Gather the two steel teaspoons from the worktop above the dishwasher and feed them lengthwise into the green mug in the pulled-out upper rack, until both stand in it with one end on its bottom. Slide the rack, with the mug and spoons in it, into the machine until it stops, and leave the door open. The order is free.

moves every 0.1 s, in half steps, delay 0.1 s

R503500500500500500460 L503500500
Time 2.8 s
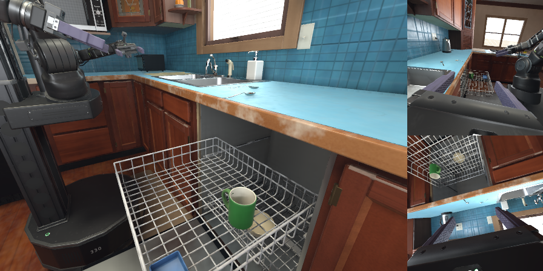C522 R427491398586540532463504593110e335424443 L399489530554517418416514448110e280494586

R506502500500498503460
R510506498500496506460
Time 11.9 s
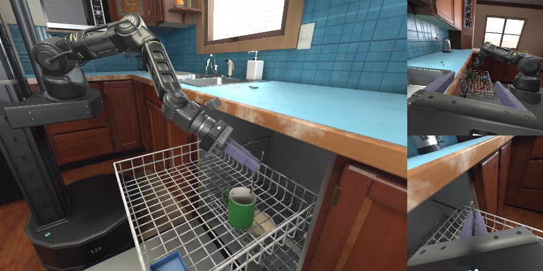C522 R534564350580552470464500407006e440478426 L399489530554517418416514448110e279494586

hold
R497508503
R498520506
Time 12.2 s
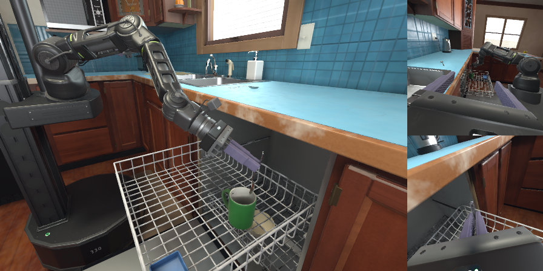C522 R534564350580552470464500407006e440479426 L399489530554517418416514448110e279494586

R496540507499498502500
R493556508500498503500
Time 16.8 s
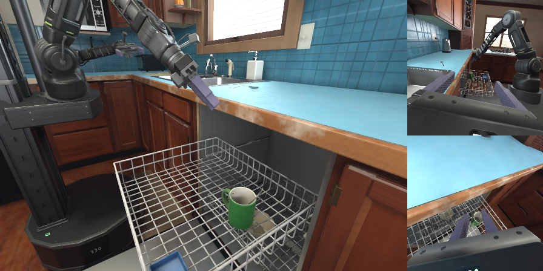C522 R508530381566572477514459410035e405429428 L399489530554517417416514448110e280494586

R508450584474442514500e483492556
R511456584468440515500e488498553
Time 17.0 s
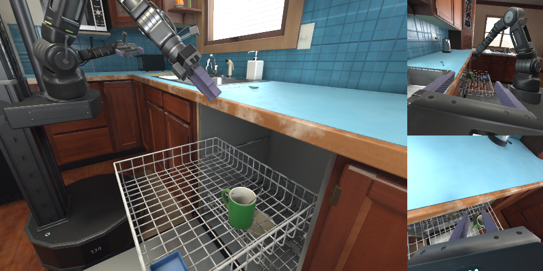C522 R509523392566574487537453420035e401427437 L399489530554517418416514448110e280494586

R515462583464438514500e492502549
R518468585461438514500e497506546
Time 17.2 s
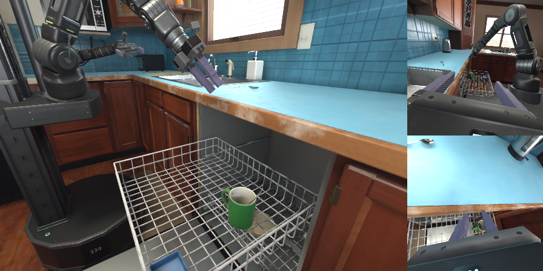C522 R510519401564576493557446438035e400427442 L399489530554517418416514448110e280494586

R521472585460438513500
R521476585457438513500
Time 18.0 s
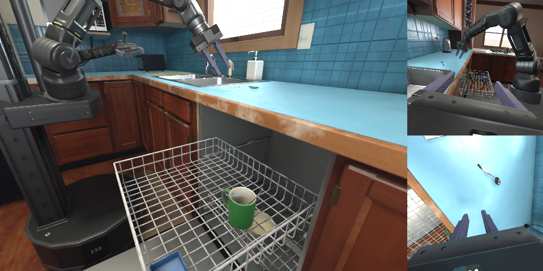C522 R520510437553585496579452538035e403434458 L399489530554517418416514448110e279494586

R533498590460440510500e529550546
R534500588462442510500e532554539
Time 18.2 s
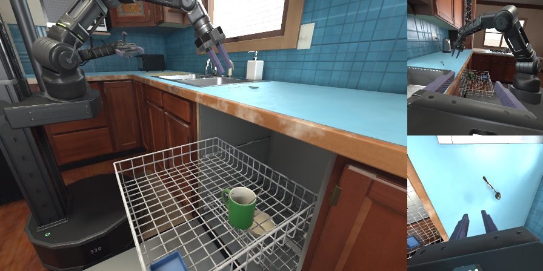C522 R524509449550587493566468568035e408442467 L399489530554517418416514448110e279494586

R534504583467448508500e535554530
R530508572471454506500e536554526
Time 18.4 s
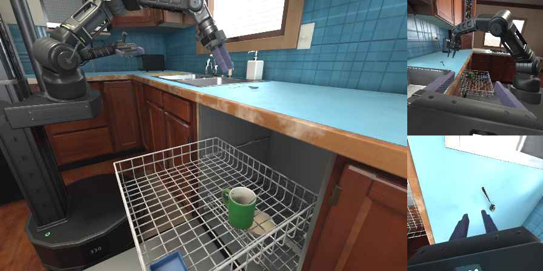C522 R527509457548587492554478581035e410445469 L399489530554517418416514448110e279494586

R526512555476464506500e532550515
R522514538483474504500
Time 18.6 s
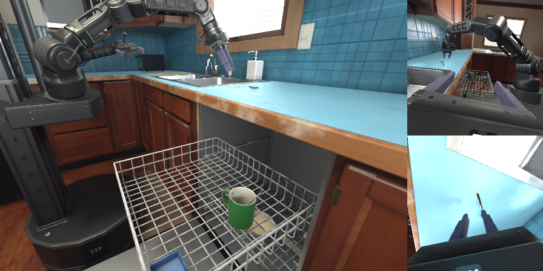C522 R530510465547588490539490591035e414451471 L399489530554517418416514448110e279494586

R517512520492486503500
R509508508496494502500
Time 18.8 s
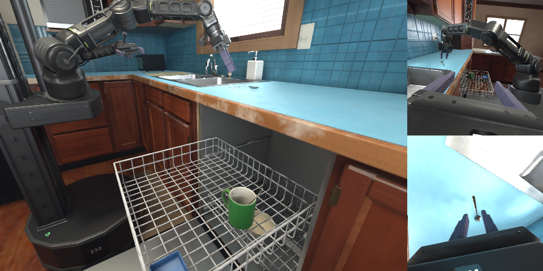C522 R533512470546588488530497596035e417456472 L399489530554517418416514448110e279494586

hold
R500500500501498498500
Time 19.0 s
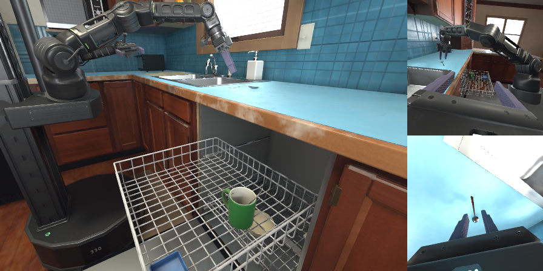C522 R534513471546588487527500596035e419458471 L399489530554517418416514448110e279494586

hold
hold
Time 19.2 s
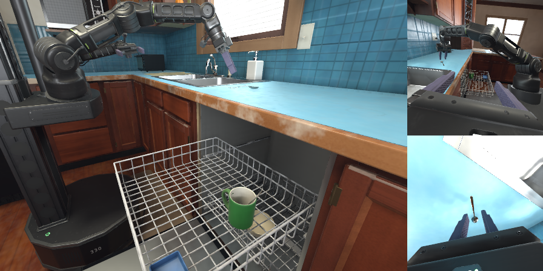C522 R534513471546588488527500596035e419458471 L399489530554517418416514448110e279494586

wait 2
R498498496
R500498494
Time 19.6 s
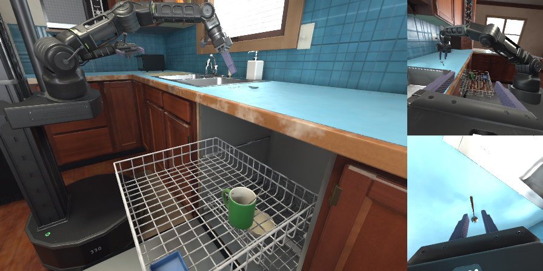C522 R534513471546588488526499596035e419458472 L399489530554517418416514448110e279494586

hold
hold
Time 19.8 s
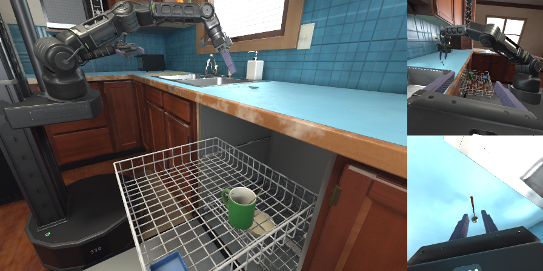C522 R534513471546588488526499596035e419457471 L399489530554517418416514448110e279494586

R500502497
R503510497
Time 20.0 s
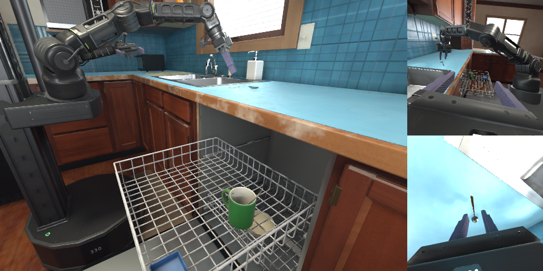C522 R534513470546588488526499596035e419458471 L399489530554517418416514448110e279494586

R508522494500502500500
R515538489500504500500
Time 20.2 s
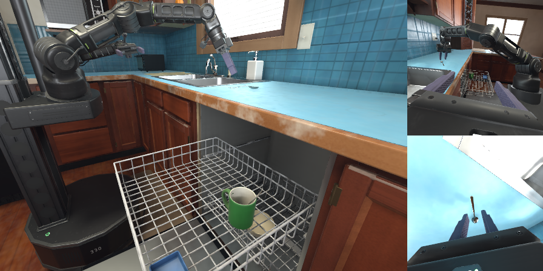C522 R535516470546588488527499596035e420459471 L399489530554517418416514448110e279494586

R519552487
R519548490500502500500
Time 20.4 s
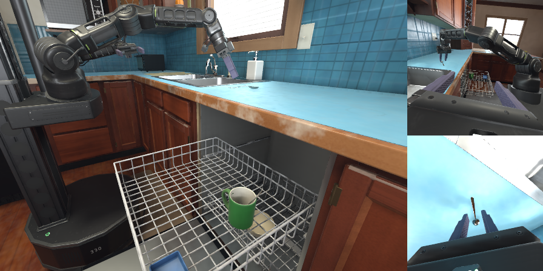C522 R537520469546588487528499596035e421460471 L399489530554517418416514448110e279494586

R514540493
R508528494
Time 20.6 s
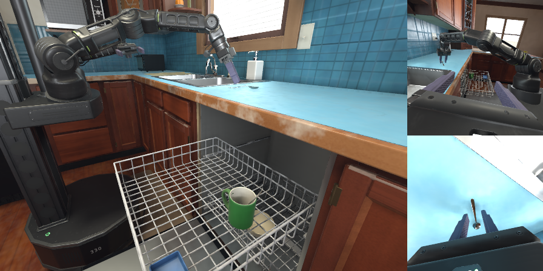C522 R539525468545588487529500596035e423464471 L399489530554517418416514448110e279494586

R504520495
R503512497
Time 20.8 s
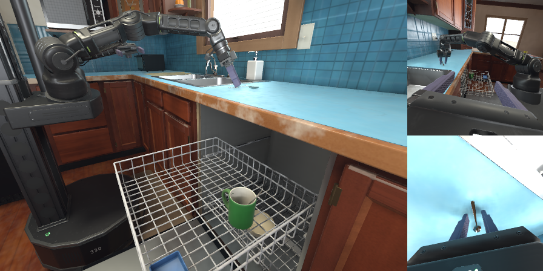C522 R540528468546588487529499596035e424466470 L399489530554517418416514448110e279494586

R501506498
hold
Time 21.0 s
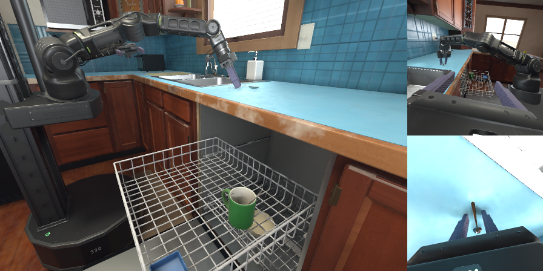C522 R540529468546588487529500596035e425466470 L399489530554517418416514448110e279494586

hold
R501504498500500500464
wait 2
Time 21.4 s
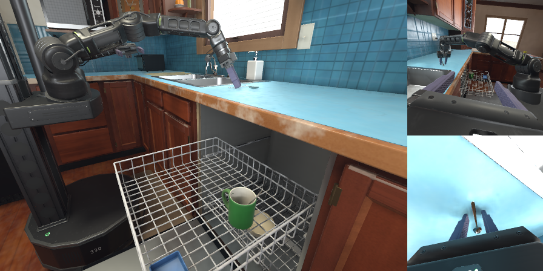C522 R540529468546588487529500596035e425467470 L399489530554517418416514448110e279494586

hold
hold
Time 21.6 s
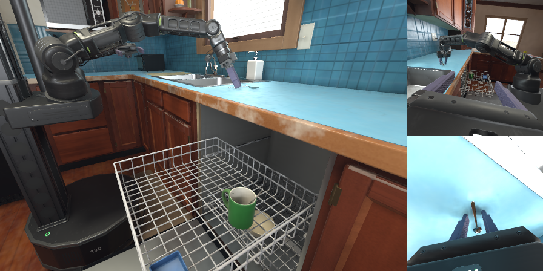C522 R540529468546588486529500596035e425467470 L399489530554517418416514448110e279494586

R500502500
hold
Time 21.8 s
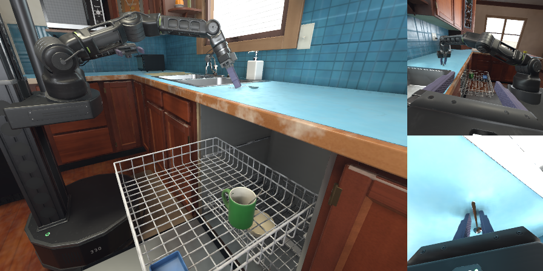C522 R540529467546588486529500596019e425467470 L399489530554517418416514448110e279494586

hold
hold
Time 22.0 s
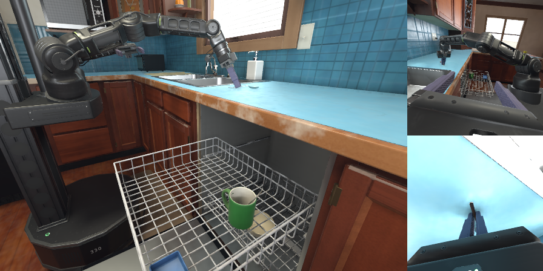C522 R540529468546588486529500596007e425467471 L399489530554517418416514448110e279494586

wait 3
R500498497503502500500
R500492497506504500500
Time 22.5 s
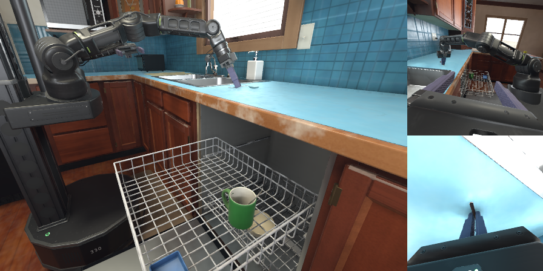C522 R540529468546588487529500596006e425467471 L399489530554517418416514448110e279494586

R498478496507506498500
R498462493511510496500
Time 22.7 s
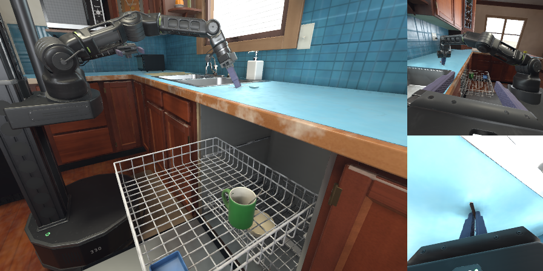C522 R540528468546588488530498595006e425466470 L399489530554517418416514448110e279494586

R493442481522518493500
R486430464532528491500
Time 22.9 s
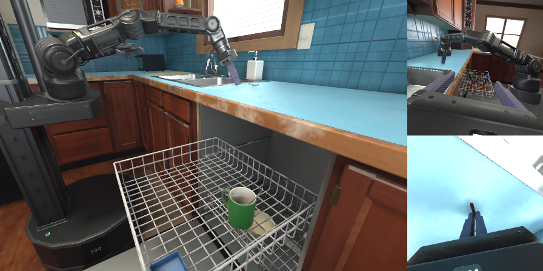C522 R540525467546588489533494594006e424464470 L399489530554517418416514448110e280494586

R478430446541538493500
R474438429546546495500
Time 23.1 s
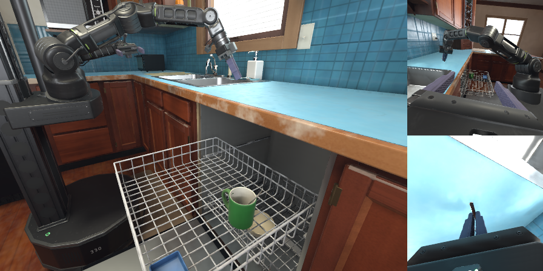C522 R539517464549587495542481589006e421457468 L399489530554517417416514448110e280494586

R472450417549550498500
R470460413551550499500
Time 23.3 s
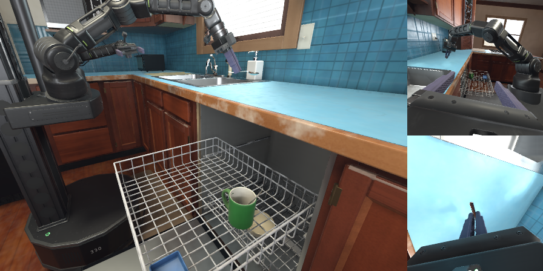C522 R536510456551586502556465575006e417449464 L399489530554517417416514448110e280494586

R470468410549552498500
R470476407549552498500
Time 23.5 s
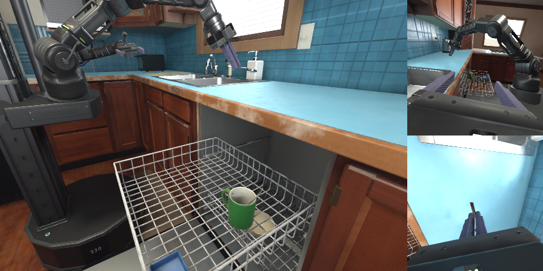C522 R533506447552585509569452555006e415443459 L399489530554517417416514448110e280494586

R471484403548552500500
R472490401548552500500
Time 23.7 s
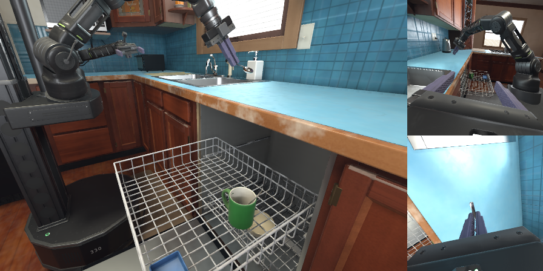C522 R529503437555582514577443530006e412438453 L399489530554517417416514448110e280494586

R471496400548552500500
R470500397547554498500
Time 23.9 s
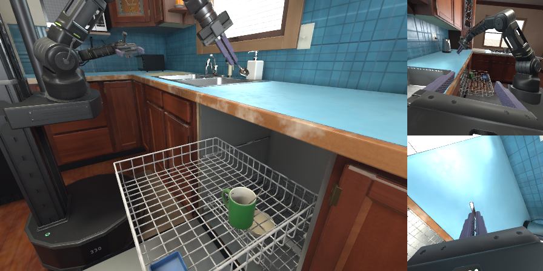C522 R526502426559579518580440503006e410435448 L399489530554517417416514448110e280494586

R473506394545554500500
R476512394543554500500
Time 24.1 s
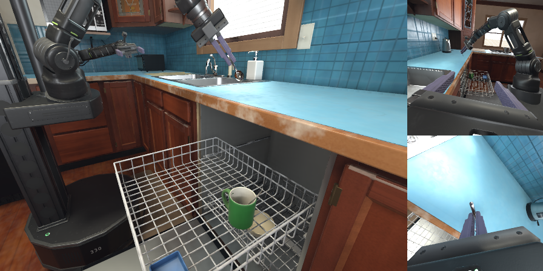C522 R523502415563575519577441476006e408432442 L399489530554517418416514448110e280494586

R479520391537556500500
R479528391534556501500
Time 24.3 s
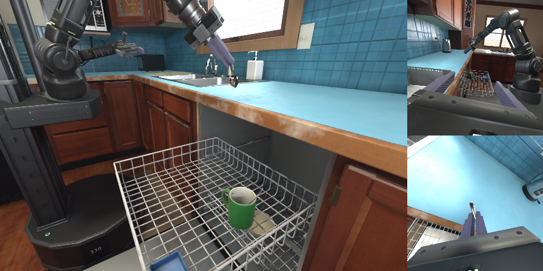C522 R520503403567572518570447451006e408431437 L399489530554517418416514448110e280494586

R480536392531556501500
R483544392527554502500
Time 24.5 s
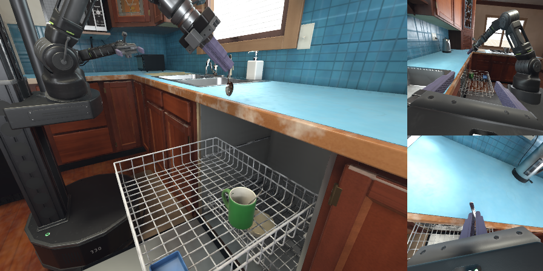C522 R518506391570570513557456431006e408432433 L399489530554517418416514448110e279494586

R487556396521552503500
R492566397517552505500
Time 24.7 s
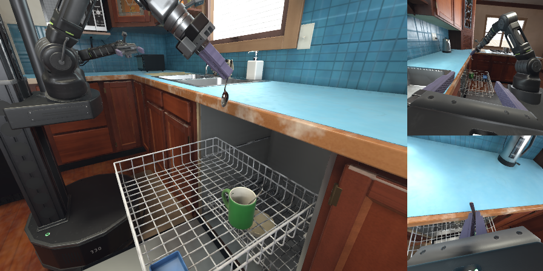C522 R516511379572570506541465416006e411434431 L399489530554517418416514448110e279494586

R498576405514548505500
R504584413512544505500
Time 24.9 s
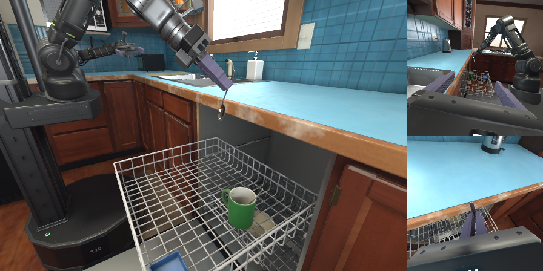C522 R515518368571571497524472407006e416438429 L399489530554517418416514448110e279494586

R512592423511542502500
R523598435511538499500
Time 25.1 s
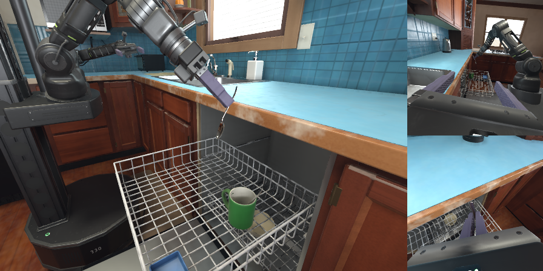C522 R515528358568572489508477403006e422444427 L399489530554517418416514448110e279494586

R536602452513530498500
R548602470514524496500
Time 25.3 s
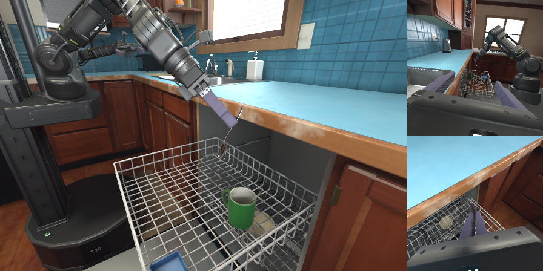C522 R517538350566573483494482402006e428452424 L399489530554517418416514448110e279494586

R556592493514518493500
R562578511512510492500
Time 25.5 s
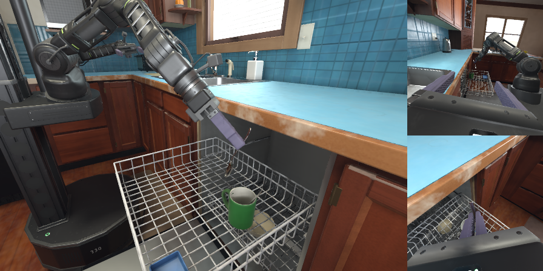C522 R522550346565574481484488402006e434462421 L399489530554517418416514448110e279494586

R558556524509504492500
R550536528507500492500
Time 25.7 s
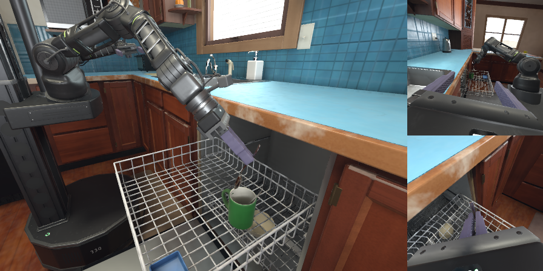C522 R529559347566573481479493402006e437471418 L399489530554517418416514448110e279494586

R534518525504498493500
R521508518
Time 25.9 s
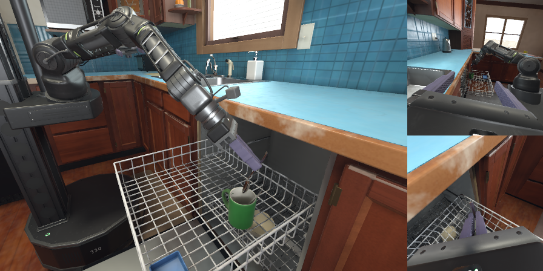C522 R535564350568571483479497402006e438477417 L399489530554517418416514448110e279494586

R509502511501498498500
hold
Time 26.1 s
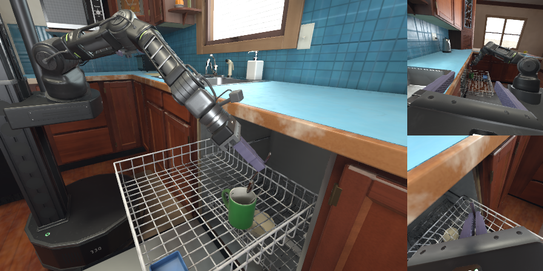C522 R537564351569571484479498402006e438477417 L399489530554517418416514448110e279494586

hold
hold
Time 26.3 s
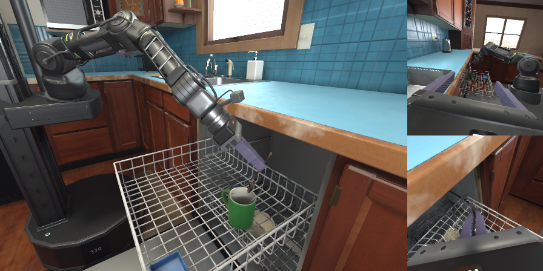C522 R537565351569571484479498402006e438478417 L399489530554517418416514448110e279494586

hold
R500498503
hold
R500498503
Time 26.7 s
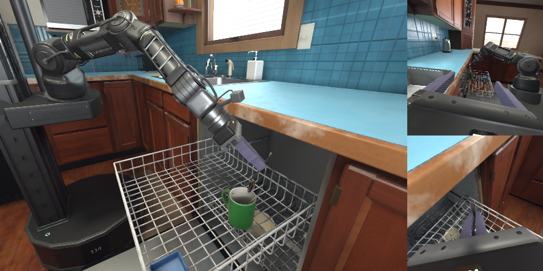C522 R537565352569571484480498402006e438478417 L399489530554517418416514448110e279494586

hold
hold
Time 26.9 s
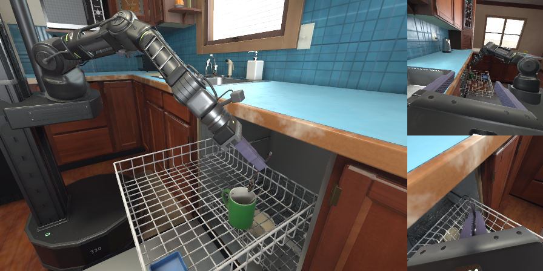C522 R537565352569571484480498402006e438478417 L399489530554517418416514448110e279494586

hold
R497508500
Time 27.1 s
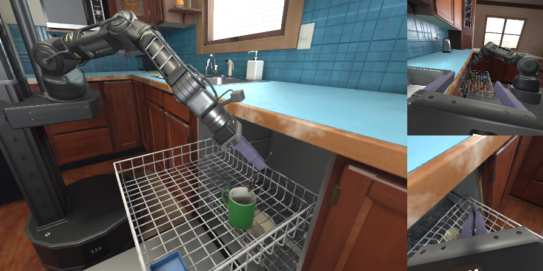C522 R537565352569571484480498402006e438478417 L399489530554517418416514448110e279494586

R494520500500498500500
R489540501
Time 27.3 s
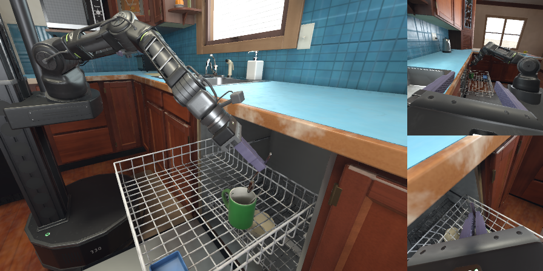C522 R537567352569571485480498402006e439479416 L399489530554517418416514448110e279494586

R483558504e507532501
R479570506e507536501
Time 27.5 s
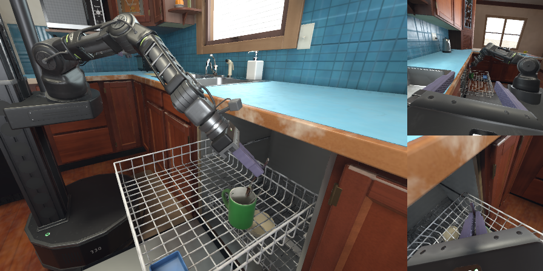C522 R536571352569571485480499402006e439480416 L399489530554517418416514448110e279494586

R476572509e504532498
R478564507e504532498
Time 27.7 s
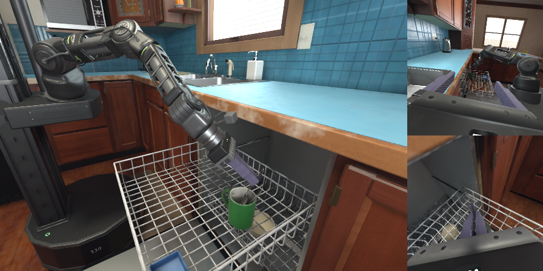C522 R533579353569571485480498402006e440484416 L399489530554517418416514448110e279494586

R481554507
R488536505
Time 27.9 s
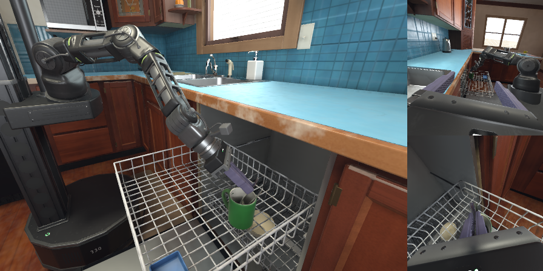C522 R531587354569571485480498402006e440489416 L399489530554517418416514448110e279494586

R492524503
R495514503
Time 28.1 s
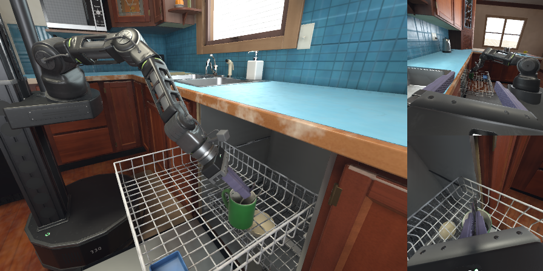C522 R530590354569571485480498402006e440490416 L399489530554517418416514448110e279494586

R496508502
hold
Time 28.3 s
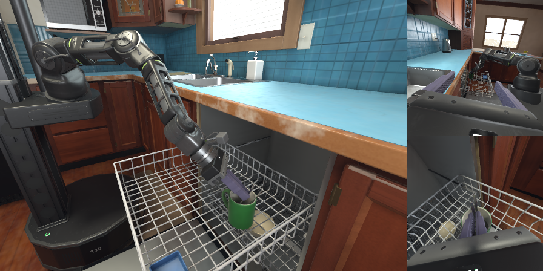C522 R530591354569571485480498402006e440491416 L399489530554517418416514448110e279494586

R499502502
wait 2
R499502502499498502514
